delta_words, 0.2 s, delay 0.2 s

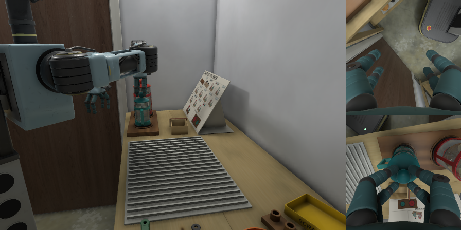R -162 243 1084, -1 100 0, -4 0 100, 16, tips 19 -16 131, 19 16 131, -19 16 131, -19 -16 131. L -384 321 1081, 0 100 0, -43 0 -90, 80, tips 19 48 131, 19 -48 131, -19 -48 131, -19 48 131. Base. Camera 1201, 0 32 95, 100 1 0

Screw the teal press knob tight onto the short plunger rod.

R up 1 ccw 4 close 2t500502500i500498500m500498500r500502500 L right 0 open 1t500500500i500500500m500500500r500500500 B500500500
